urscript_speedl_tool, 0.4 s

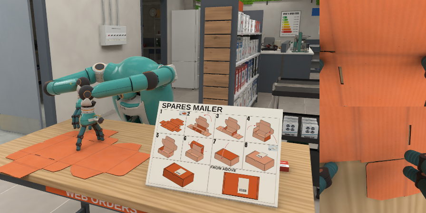R -410 466 1489, 3 91 -40, -43 -35 -83, 86, tips 0 -55 145, 12 48 147, -12 48 147. L -331 484 1299, -1 100 0, -50 0 -86, 126, tips 0 74 146, 12 -74 146, -12 -74 146. Base. Camera 501, 0 24 97, 100 1 0

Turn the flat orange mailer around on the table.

speedl(in_tool([0.034, -0.029, -0.001, 0.03, 0.07, 0.02]), a=5) # right
rq_move(70) # right
set_thumb([0.000, 0.006, 0.000]) # right
set_index([0.000, 0.000, 0.000]) # right
set_middle([0.000, 0.000, 0.000]) # right
speedl(in_tool([0.001, 0.001, 0.002, -0.01, 0.01, 0.18]), a=5) # left
rq_move(0) # left
set_thumb([0.000, 0.003, 0.001]) # left
set_index([0.000, 0.002, 0.003]) # left
set_middle([0.000, 0.001, 0.003]) # left
set_base([0.000, 0.000, 0.000])
